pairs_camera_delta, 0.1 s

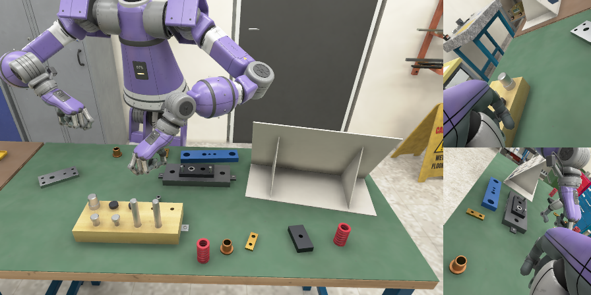R -463 -58 956, -3 84 55, 96 17 -20, 26, tips 16 18 107, 16 75 108, 6 43 75, -10 40 66. L -211 73 874, -4 84 53, 77 -32 55, 22, tips 16 -21 107, 17 -72 108, 6 -43 75, -10 -40 66. Base. Camera 632, 3 -84 -55

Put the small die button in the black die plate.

R: position x=+0 y=+0 z=+0 grip=-1 thumb thumb_x=+0 thumb_y=+0 thumb_z=+0 index index_x=+0 index_y=+0 index_z=+0 middle middle_x=+0 middle_y=+0 middle_z=+0 ring ring_x=+0 ring_y=+0 ring_z=+0 | L: position x=+5 y=+12 z=-5 rotation rx=-0.3 ry=+7.5 rz=+4.9 grip=-1 thumb thumb_x=+0 thumb_y=+1 thumb_z=+0 index index_x=-1 index_y=+0 index_z=+0 middle middle_x=+0 middle_y=+0 middle_z=+0 ring ring_x=+0 ring_y=+0 ring_z=+0
